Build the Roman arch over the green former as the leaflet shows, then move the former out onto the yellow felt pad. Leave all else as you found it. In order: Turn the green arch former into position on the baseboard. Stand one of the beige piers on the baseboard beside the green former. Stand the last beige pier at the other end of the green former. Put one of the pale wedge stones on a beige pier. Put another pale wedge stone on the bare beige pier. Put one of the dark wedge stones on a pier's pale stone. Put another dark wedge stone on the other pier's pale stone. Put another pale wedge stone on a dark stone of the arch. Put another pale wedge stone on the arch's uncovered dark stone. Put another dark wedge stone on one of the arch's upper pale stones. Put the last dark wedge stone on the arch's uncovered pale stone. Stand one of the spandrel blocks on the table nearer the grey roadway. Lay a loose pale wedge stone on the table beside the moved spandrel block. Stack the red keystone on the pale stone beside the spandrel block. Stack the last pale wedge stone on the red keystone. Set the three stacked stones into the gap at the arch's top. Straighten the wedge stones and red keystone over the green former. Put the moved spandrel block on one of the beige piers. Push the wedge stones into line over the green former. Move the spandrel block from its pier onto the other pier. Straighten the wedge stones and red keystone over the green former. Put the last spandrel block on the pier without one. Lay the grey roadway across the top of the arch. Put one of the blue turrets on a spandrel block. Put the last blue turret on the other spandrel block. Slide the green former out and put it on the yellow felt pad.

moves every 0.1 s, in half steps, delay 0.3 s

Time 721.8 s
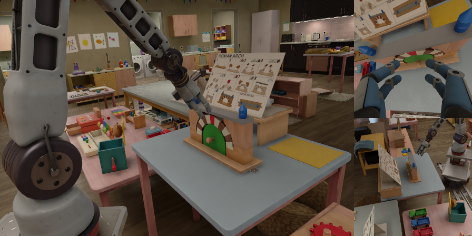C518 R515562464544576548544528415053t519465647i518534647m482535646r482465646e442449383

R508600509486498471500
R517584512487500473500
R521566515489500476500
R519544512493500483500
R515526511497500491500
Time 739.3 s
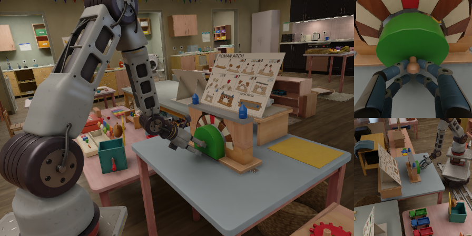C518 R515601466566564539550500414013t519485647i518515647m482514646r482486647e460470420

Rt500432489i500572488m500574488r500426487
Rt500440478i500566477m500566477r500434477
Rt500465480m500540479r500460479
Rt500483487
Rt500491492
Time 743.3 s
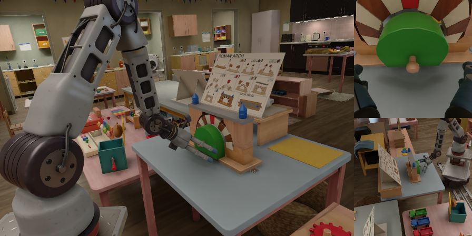C518 R515601466566564539550500414126t519399627i518601630m482601629r482398629e460470420

R505502504506502487500t500502501i500498501m500498501r500501501
R511504505514500475500t500505504i500494503m500494503r500505503
R514508508518500468500t500506505i500494503m500494503
R514504508521500467500t500505505i500494503m500494503r500505503
R514506510518498470500t500504504i500495504m500495504r500506503
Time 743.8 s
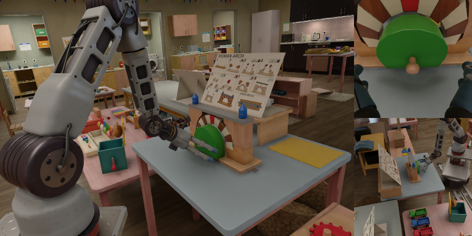C518 R516601467572556541550500413126t519402629i518597632m482598632r482400630e461474423

R516504509514498473500t500504504i500494504m500494504r500506503
R518504510514500475500t500505504i500495504r500505503
R516506509514500475500t500506504i500494504m500494504r500505504
R516506509510500482500t500506504
R518506510505500489500i500495504m500496503r500505504
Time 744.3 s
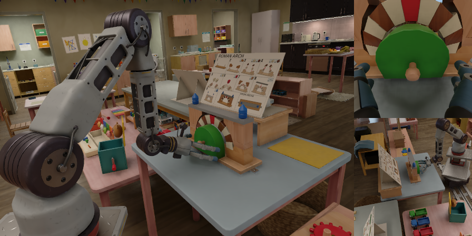C518 R521601469582530548551500414126t519409636i518588638m482588637r482409635e467488435

R514502508504500495500t500504503i500495503m500496503r500506504
R509502505t500504503i500495503m500496503r500506504
R505500504i500499500m500495503r500506503
Rt500499500i500499501m500499501r500501501
Rt500505502i500489505m500490504r500509504
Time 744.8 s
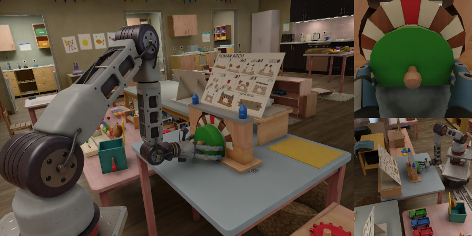C518 R524602471585520550551500414126t519417641i518582642m482583642r482416640e471495439

Rt500512504i500478508m500480507r500518507
Rt500517506i500472509m500473509r500526509
Ri500474508m500475508r500526509
hold
Ri500476507
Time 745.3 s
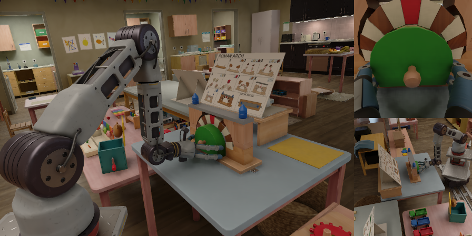C518 R525602472585520550551500414126t519419642i518579643m482580643r482417641e471495439

hold
hold
hold
hold
hold
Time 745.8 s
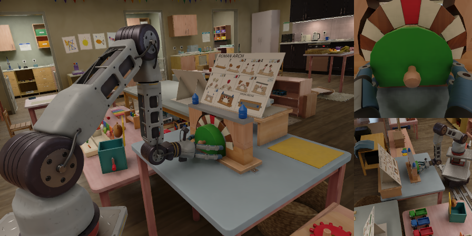C518 R525602472585520550551500414126t519419642i518579643m482580643r482417641e471495438

hold
hold
hold
hold
hold
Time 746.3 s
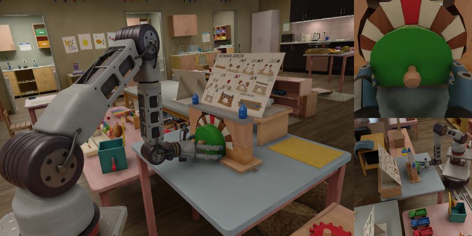C518 R525602472585520550551500414126t519419642i518579643m482580643r482417641e471495438

hold
hold
hold
hold
hold
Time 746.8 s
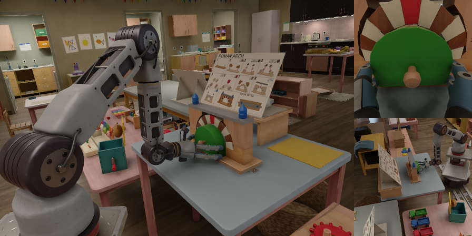C518 R525602472585520550551500414126t519419642i518579643m482580643r482417641e471495438

hold
hold
R487496488
R478486475500502500500
R485462454500512500500
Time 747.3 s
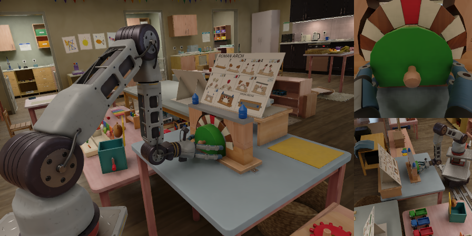C518 R525602472585520550551500414126t519419642i518579643m482580643r482417641e471495438

R503442436500520500500i500477507m500477507r500527509
R521444417500524500500
R537460407500524500500
R549476402500522500500
R553486401500520500500
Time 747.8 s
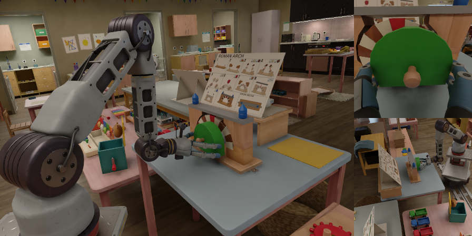C518 R524593458589520540541500409126t519419642i518579643m482580643r482417641e468486433

R557494400500514500500
R557498400500510500500
R558498398
R557498400
R561498402500498500500
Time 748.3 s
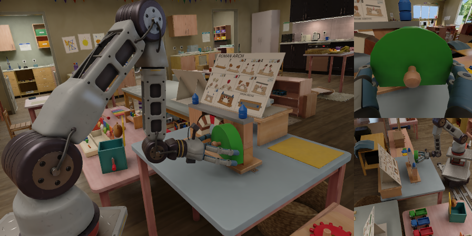C518 R538590432594521526527500404126t519419642i518579643m482580643r482417641e481482418

R568500408500494500500
R580500416500492500500
R590498429500492500500
R601498451500492500500
R607498472500490500500
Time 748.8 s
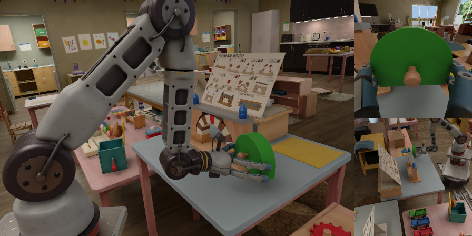C518 R555590408594521529529500404126t519419642i518579643m482580643r482418641e498482390

R612500496500490500500
R612498517500488500500
R607498539500488500500
R601498552500488500500t500516506
R595498566500486500500
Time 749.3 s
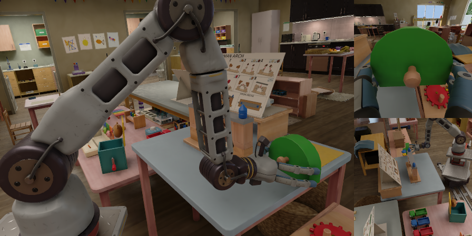C518 R586590404590521538539500408126t519419642i518579643m482580643r482418641e504485376

R587498577502484501500
R576496588502484501500
R565498597500484500500
R552496606501484498500
R542498611500484500500
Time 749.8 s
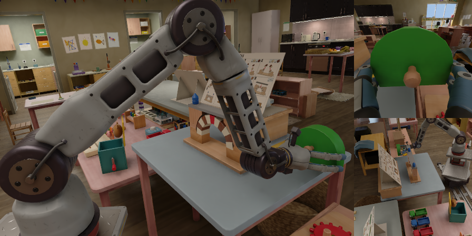C518 R606589420585521548549500413126t519419642i518579643m482580643r482418641e510493380

R532500616502482501500
R526504614502482499500
R521518609502482499500
R520530600500482500500
R514544577500486500500
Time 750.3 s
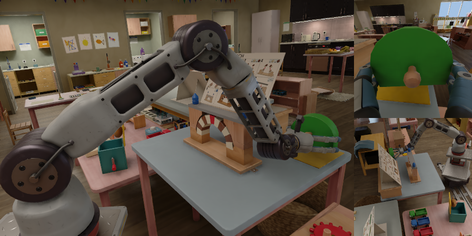C518 R618590450576520561563500422126t519419642i518579643m482580643r482418641e513503391

R509548553502488499500
R502546528502492501500
R500534513502494501500
R499518504
R499508502
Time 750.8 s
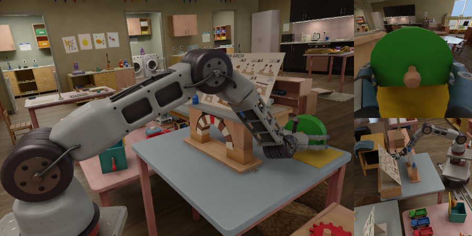C518 R621600464570520569570500429126t519419642i518579643m482580643r482418641e517518398

hold
hold
hold
hold
hold
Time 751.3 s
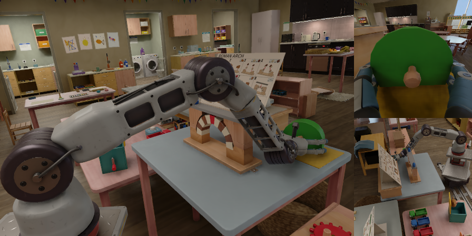C518 R620603465569520570571500430126t519419642i518579643m482580643r482418641e518520398

hold
hold
hold
hold
hold
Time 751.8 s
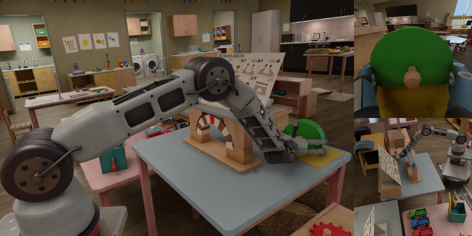C518 R620603465569520570571500430126t519419642i518579643m482580643r482418641e518520398

hold
hold
R500504500
R500510500
R500512500
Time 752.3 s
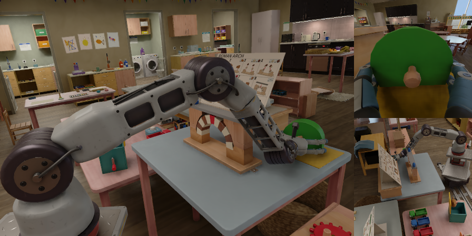C518 R620602465569520570571500430126t519419642i518579643m482580643r482418641e518520398

R501508498
R501504498
R500504500t499517506i500478507m500478507
hold
hold
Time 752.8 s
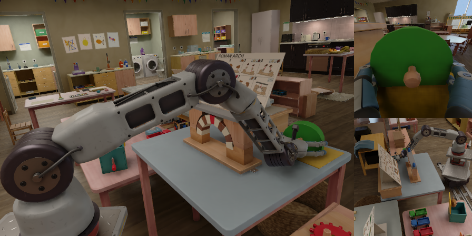C518 R620605465569520570571500430126t519419642i518579643m482580643r482418641e518522398

hold
hold
hold
hold
hold
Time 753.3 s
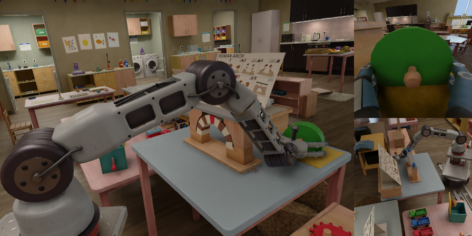C518 R620605465569520570571500430126t518420642i518579643m482580643r482418642e518523398

hold
hold
hold
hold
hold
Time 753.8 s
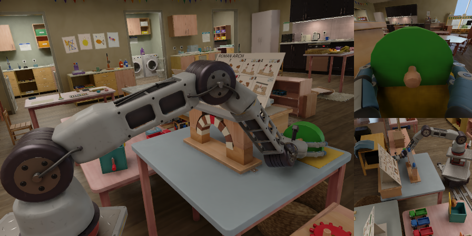C518 R620605465569520570571500430126t518420642i518579643m482580643r482418642e519523398

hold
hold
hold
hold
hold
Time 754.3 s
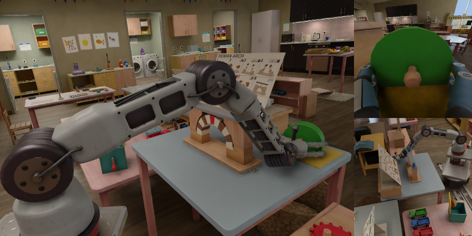C518 R620605465569520570571500430126t518420642i518579643m482580643r482418642e519523398

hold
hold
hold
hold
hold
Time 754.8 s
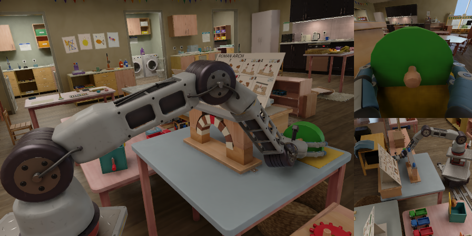C518 R620605465569520570571500430126t518420642i518579643m482580643r482418642e519523398

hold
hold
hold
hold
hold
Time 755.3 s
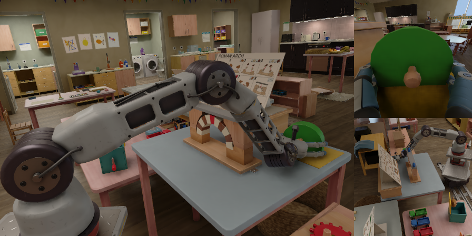C518 R620605465569520570571500430126t518420642i518579643m482580643r482418642e519523398

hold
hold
Rt501516505i500477507m500477507r500526508
hold
hold
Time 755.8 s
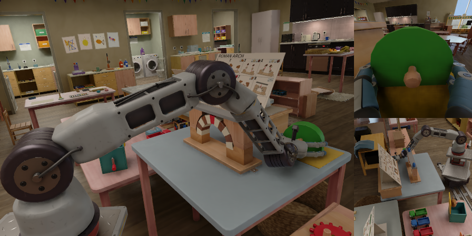C518 R620605465569520570571500430126t518420642i518579643m482580643r482418642e519523398

hold
hold
hold
hold
hold
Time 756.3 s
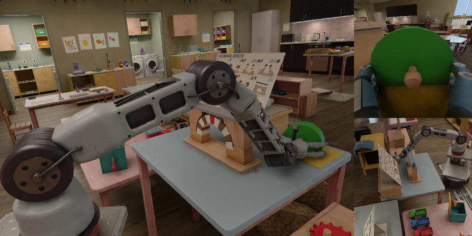C518 R620605465569520570571500430126t519420642i518580642m482581642r482419642e519523398

hold
Rt500515506i500475508m500476508r500524508
hold
hold
hold
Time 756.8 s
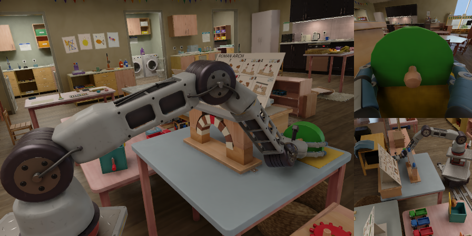C518 R620605465569520570571500430126t519420642i518580642m482581642r482419642e519523398

hold
hold
Rt500515505i500476507m500477507r500523507
Rt500507503i500489505m500489505r500511505
Rt500499500i500500501m500500501r500500501
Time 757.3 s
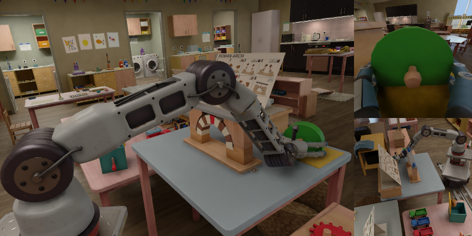C518 R620605465569520570571500430126t519420642i518580643m482581642r482419642e519523398

Ri500501500m500501500r500499500
Rt500500499m500500499
Rt500500499i500499499m500500499r500501499
Rt500499499i500500499m500501499r500500499
R499500498t500494496i500505496m500506496r500496496
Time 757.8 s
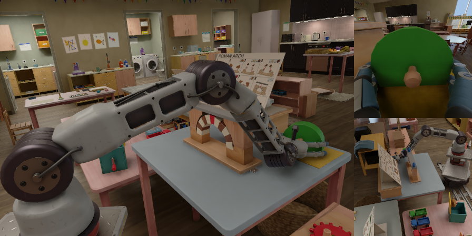C518 R620605465569520570571500430126t519418641i518582642m482583642r482416641e518523398

R495500494t500489492i500512492m500509493r500490492
R484496485t500488491i500514491m500512492r500486491
R471488470498498499500t500489491i500514491m500513492r500486492
R460466459498492499500t500492493i500510494m500511493
R458444454501486498500t500495496
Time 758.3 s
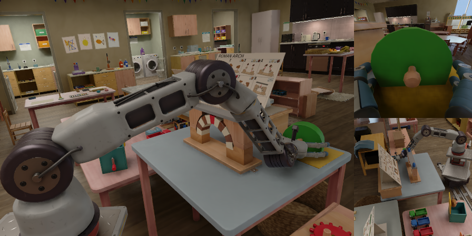C518 R619605464569520570571500430126t519407634i518592635m482591635r482408635e518521397

R467416463502480492500
R482402478504476487500
R493394489506472481500
R498396493506470479500
R501400496505470476500
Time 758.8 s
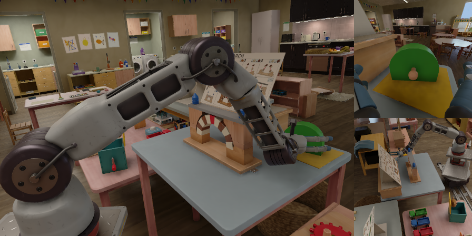C518 R610589455560516578579496439126t519399627i518602629m482600630r482398629e515506388

R501402496506470475500
R494406494503470476500
R484410485503470478500
R461428469498470485500
R441458455495470494500
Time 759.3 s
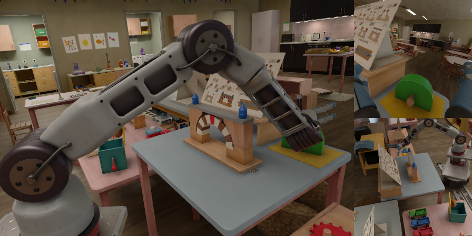C518 R608560453537501593591479464126t519399627i518602629m482600630r482398629e514500381

R426498446494468505500
R425538446493466510500
R428562449492466514500
R432568450491466516500
R435570453492464519500
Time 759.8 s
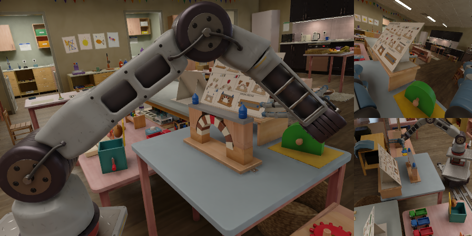C518 R594556443513504599597477488126t519399627i518602629m482600630r482398629e512494372

R437570454492464519500
R438570456493466517500
R441566459491466516500
R451564475492464514500
R463560491493464510500
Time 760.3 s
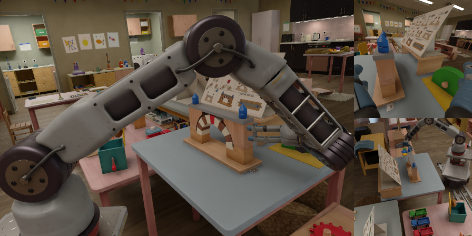C518 R576573430483511598598491518126t519399627i518602629m482600630r482398629e517503365

R471544514493468504500
R477524527494472498500
R484508531497480497500
R491506522498488499500
R494500513
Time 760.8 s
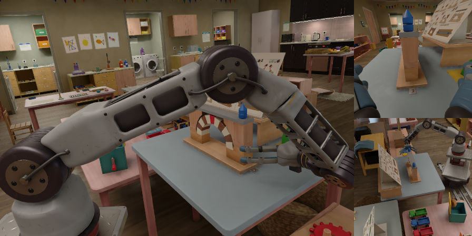C518 R565586429455516588589500546126t519399627i518602629m482600630r482398629e522515368

R496502505500498500500
R499500502
hold
hold
hold
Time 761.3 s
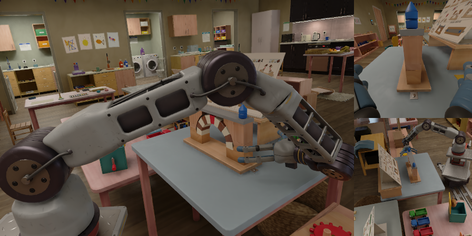C518 R564586432450517585586500551126t519399627i518602629m482600630r482398629e523516371

hold
hold
Rt500503503i500497503m500498502r500504503
Rt500511510i500488509m500489508r500512509
Rt500520516i500478515m500479514r500522515
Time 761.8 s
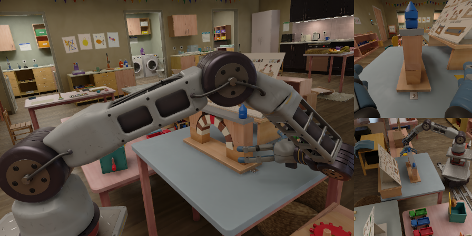C518 R564586432450517585586500551126t519399627i518602629m482600630r482398629e523516371

Rt500522515i500476514m500477514r500523514
Rt500516509r500517509
Rt500508504
Rm500496502r500504502
hold
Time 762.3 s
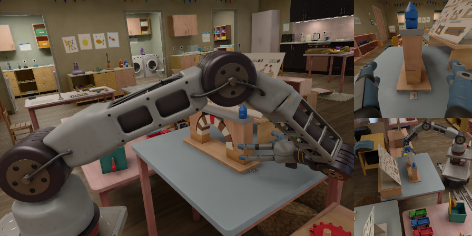C518 R564586432450517585586500551126t519423645i518577645m482578645r482422645e523516371

hold
hold
hold
hold
hold
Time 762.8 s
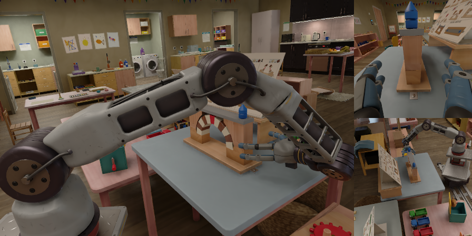C518 R564586432450517585586500551126t519426646i518574646m482574647r482426647e523516371

hold
hold
hold
hold
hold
